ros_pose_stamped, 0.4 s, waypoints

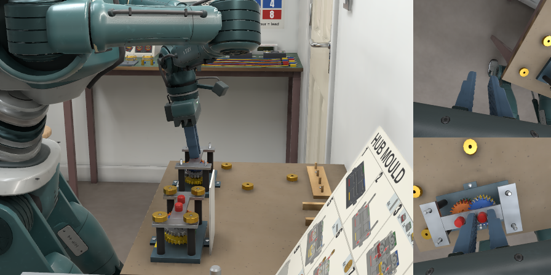R 306 60 87, 16 -3 -99, -15 -99 0, 17. L 311 332 150, 1 0 -100, 2 -100 0, 20. Base. Camera 248 -1188 485, 6 96 -28, 100 -7 -1
right_pose: {position: {x: 0.3060, y: 0.0597, z: 0.0866}, orientation: {x: 0.994, y: -0.076, z: 0.083, w: 0.006}}
right_gripper: {position: 0.0172}
left_pose: {position: {x: 0.3108, y: 0.3316, z: 0.1503}, orientation: {x: 1.000, y: 0.011, z: 0.003, w: 0.001}}
left_gripper: {position: 0.0198}
base: {forward: 0.0000, left: 0.0000, turn_left: 0.000}

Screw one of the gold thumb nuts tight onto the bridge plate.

right_pose: {position: {x: 0.3060, y: 0.0593, z: 0.0927}, orientation: {x: 0.994, y: -0.076, z: 0.083, w: 0.007}}
right_gripper: {position: 0.0279}
left_pose: {position: {x: 0.3099, y: 0.3266, z: 0.1472}, orientation: {x: 0.999, y: 0.037, z: 0.003, w: 0.001}}
left_gripper: {position: 0.0378}
base: {forward: -0.0002, left: 0.0001, turn_left: 0.000}
